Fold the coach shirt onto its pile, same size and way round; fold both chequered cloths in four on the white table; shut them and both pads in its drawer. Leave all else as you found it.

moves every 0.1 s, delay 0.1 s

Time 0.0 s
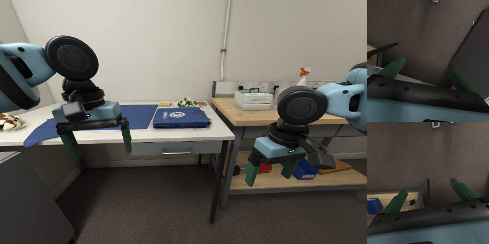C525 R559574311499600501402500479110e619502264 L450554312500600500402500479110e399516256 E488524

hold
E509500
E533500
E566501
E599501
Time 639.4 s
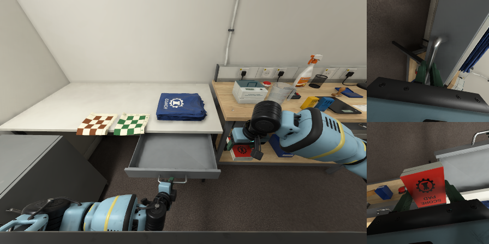C542 R560610327500598521400500500073e623570275 L487663315518556581500418557012e403610264 E500542

L501499493
L501499493
L501499492
L501499492e499499501
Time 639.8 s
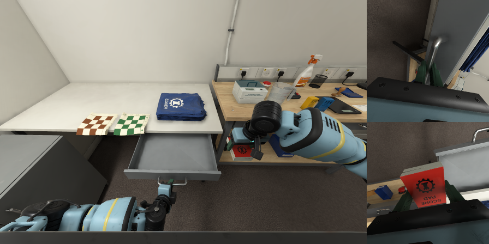C542 R560610327500598521400500500073e623570275 L487663313518556581500418557012e403611263 E500542

L501499493
L501499493
L501499493
L501499492
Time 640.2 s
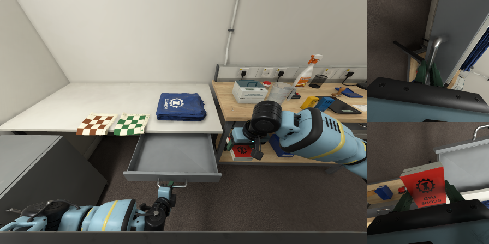C542 R560610327500598521400500500073e623570275 L487663310518556581500418557012e402611263 E500542

L501499493
L501499493
L501499493
L501499492
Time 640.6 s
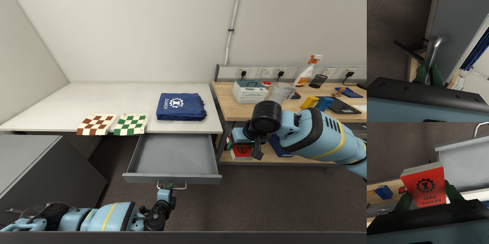C542 R560610327500598521400500500073e623570275 L487663308518556581500418557012e402611262 E500542

L501499492
L501499492
L502499492
L502499493
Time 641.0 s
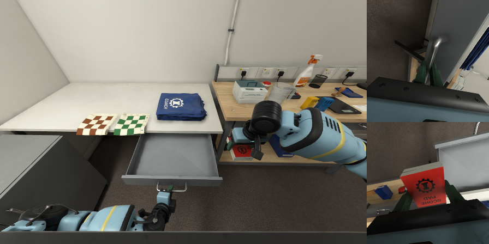C542 R560610327500598521400500500073e623570275 L487663306518556581500418557012e402612261 E500542

L501499493
L501499492
L501499492
L502499492
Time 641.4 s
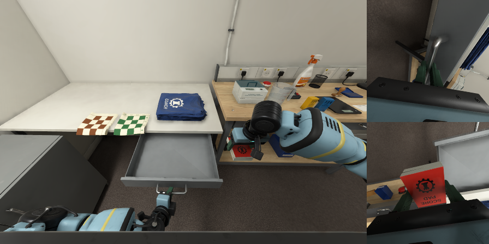C542 R560610327500598521400500500073e623570275 L487663303518556581500418557012e401613259 E500542

L502499492
L502499492
L501499492
L501499492
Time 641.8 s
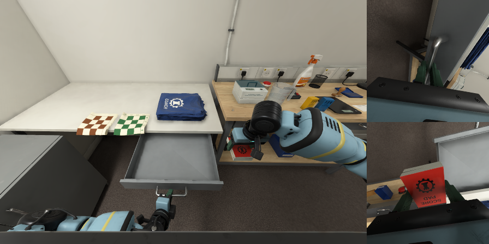C542 R560610327500598521400500500073e624570275 L487663301518556581500418557012e401614258 E500542

L501499493
L502499493
L502499492
L502499492e500500501
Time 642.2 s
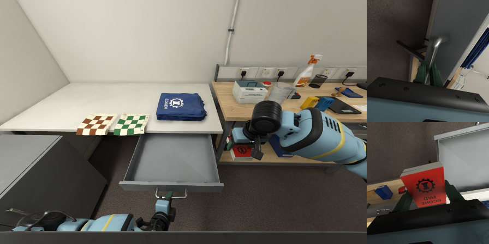C542 R560610327500598521400500500073e623570275 L487663299518556581500418557012e401614257 E500542

L502499492
L502499493
L502499492
L502499492
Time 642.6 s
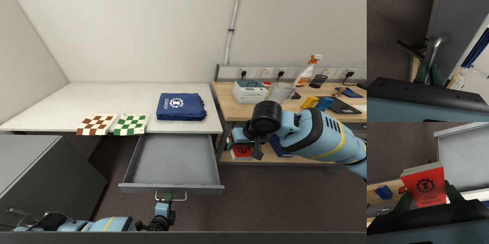C542 R560610327500598521400500500073e624570275 L487663296518556581500418557012e401614257 E500542

L502499492
L502499492
L502499492
L502499492
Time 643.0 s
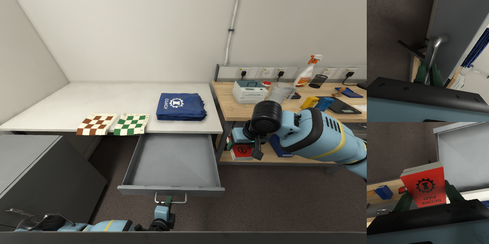C542 R560610327500598521400500500073e624569275 L487663294518556581500418557012e401615256 E500542

L502499492
L502499492
L502499492
L502499492
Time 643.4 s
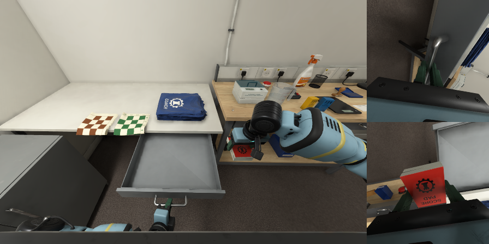C542 R560610327500598521400500500073e624570275 L487663291518556581500418557012e401616254 E500542

L502499492
L502499492
L502499492
L502499492
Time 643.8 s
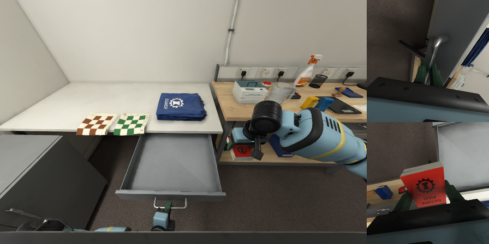C542 R560610327500598521400500500073e624570275 L487663289518556581500418557012e401616253 E500542

L502499492
L502499492
L502499492
L502499494
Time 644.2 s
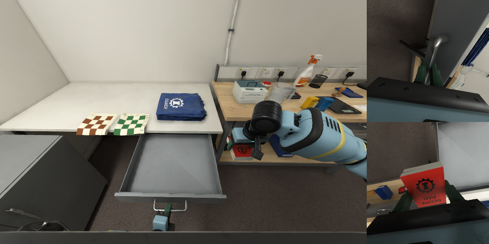C542 R560610327500598521400500500073e624570275 L487663287518556581500418557012e401617252 E500542

L502499496
hold
hold
L500500500500500500500
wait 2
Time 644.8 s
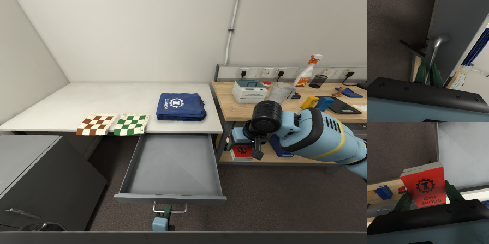C542 R560610327500598521400500500073e623570275 L486663286518556581500418557012e401617251 E500542

hold
L500500500500500500504
hold
L500500500500500500510
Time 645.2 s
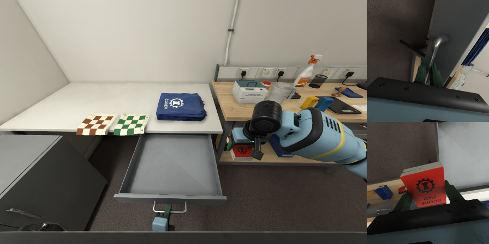C542 R560610327500598521400500500073e623570275 L486663286518556581500418557012e401617251 E500542

L500500500500500500504
L500500500500500500510
hold
hold
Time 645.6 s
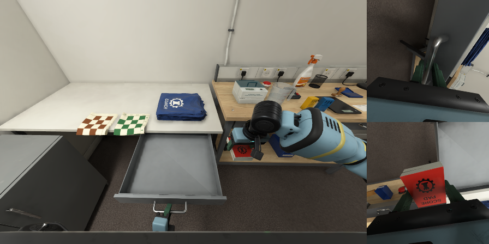C542 R560610327500598521400500500073e623570275 L486663286518556581499418557032e401617251 E500542

hold
R499500500 L500499498
R497500499 L500495492500501500500
R494501497 L498490488
R492502496 L496487488500501500503
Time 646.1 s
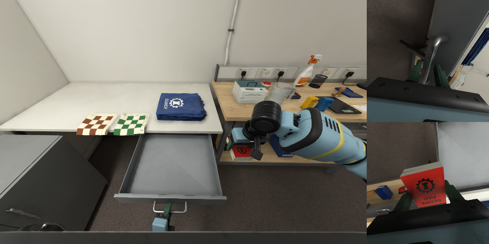C542 R559611327500598521400500500073e623570276 L486662284518556581500418557032e401617251 E500542

R487506494 L491484492
R477512490 L484479500
R469517487 L478474506e478484505
R466520486500501500500 L474472509e475480506
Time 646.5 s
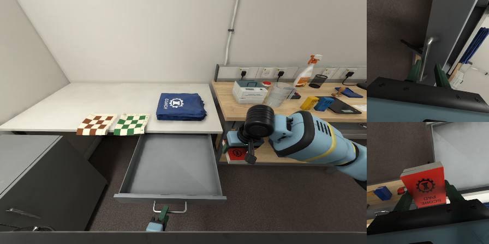C542 R553613325500598521400500500073e620572278 L483655281519556580500418557035e396615250 E500542

R467520487 L474473510e474478504
R468519487 L475474511500499501500e476478502
R469519488 L476475514501498501500e478477502
R472520492 L475478521501497502500
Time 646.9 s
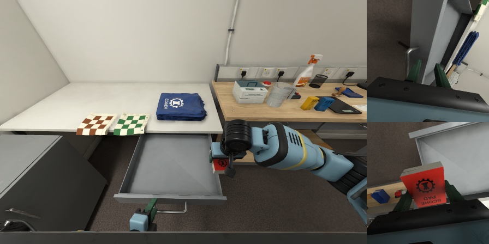C542 R539622318500598521400500501073e610579283 L472643285518557580501418557035e385605251 E500542

R475521494 L475480526502496503500
R476521495 L475480529502496503500
R475520495 L475481529502496503500
R475520495 L475482529502495503500
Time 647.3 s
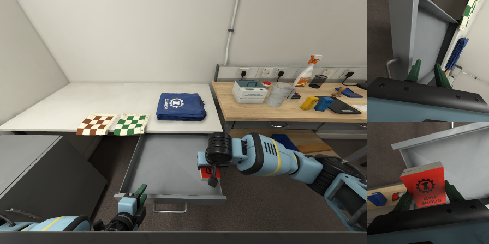C542 R527632316501598521400500501073e601586286 L461634296512555582501417556035e377596253 E500542

R476520495 L476483528502495503500
R479518495 L479484524501496503500
R483514496 L483486519501497503500
R488510497e490504502 L487489514501498502500
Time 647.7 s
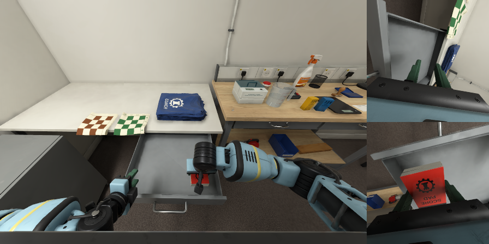C542 R517640314501598521400501501073e592592287 L451627307504554584501416554035e372587254 E500542

R492507499e494501502 L491493509
hold
L499499501
hold
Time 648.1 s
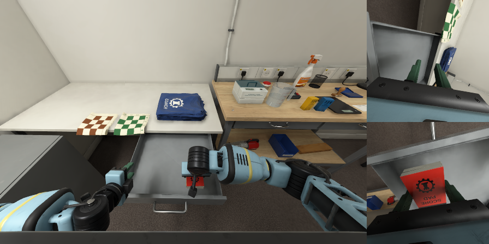C542 R513644313500598521400500501073e588593287 L447624311502553585502415553035e369583254 E500542

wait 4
R501499500
hold
R500499500
hold
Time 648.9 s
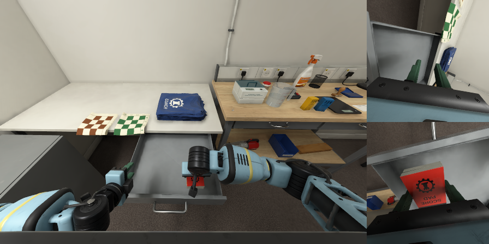C542 R514643313500598521400500501073e589593287 L447624311502553585501415553035e369584254 E500542

hold
R500502500
R500504500
R500508499
R499511499
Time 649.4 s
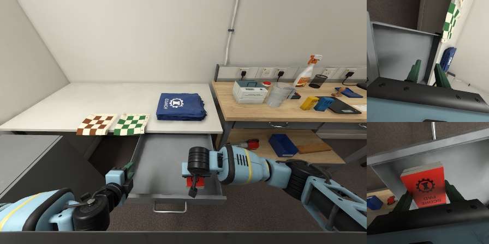C542 R514645313501598521400500501073e588594287 L447624311502553585501415553035e369584254 E500542

R499514499
R499516500500500501500
R500518499
R500518499
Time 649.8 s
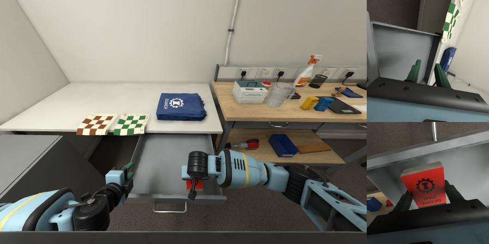C542 R513652313500598521400500501073e588596285 L447624311502553585501415553035e369584254 E500542

R500517500
R499517500
R499515500
R499514499
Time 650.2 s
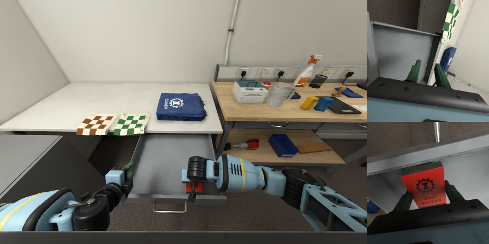C542 R513659313500598521400500501073e588599283 L447624311502553585501415553035e369584254 E500542

R500511499e499502499
R500507499
R500503500
hold
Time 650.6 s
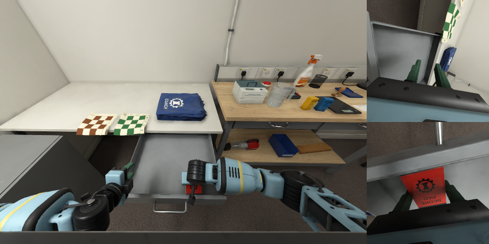C542 R513663312500598521400500501073e587600282 L447624311502553585501415553035e369584254 E500542

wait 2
R500500500
R500502500500501500500
R500503500
R500503500
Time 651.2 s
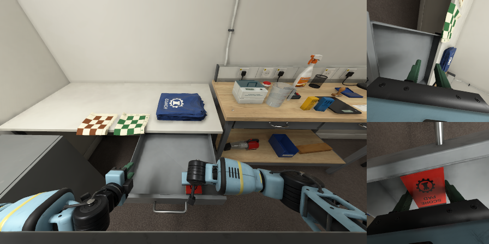C542 R513664312500598521400500501073e587600282 L447624311502553585501415553035e369584254 E500542

R500503500
R500503500
R500503500
R500503500
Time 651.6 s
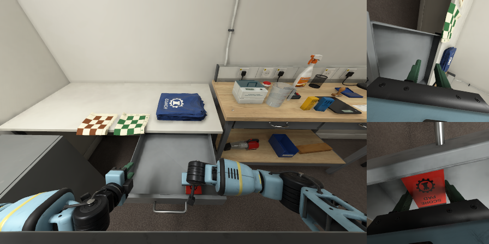C542 R513666312500598521400500502073e587601282 L447624311502553585501415553035e369584254 E500542

R500503500
R500502500
R500503500
R500503500
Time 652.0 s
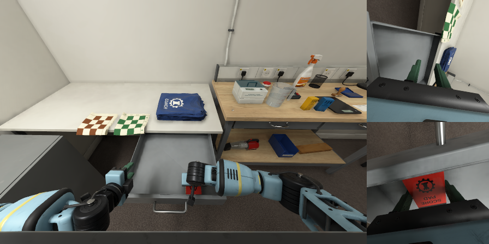C542 R513667312500598521400500502073e586602281 L447624311502553585501415553035e369584254 E500542

R500503500
R500503500
R500503500
R500499500
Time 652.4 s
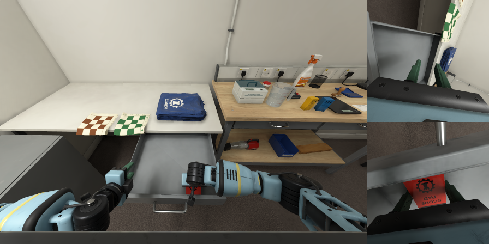C542 R513668312500598520400500501073e586602281 L447624311502553585501415553035e369584254 E500542

hold
hold
hold
hold
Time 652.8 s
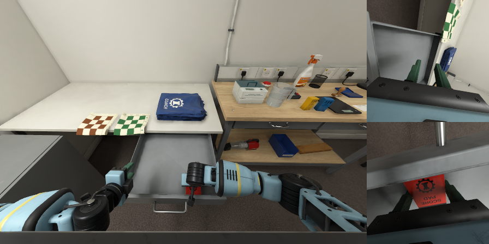C542 R513668312500598521400500502073e586602281 L447624311502553585501415553035e369584254 E500542

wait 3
R500500500500500500510
hold
R500500500500500500510
R500499499
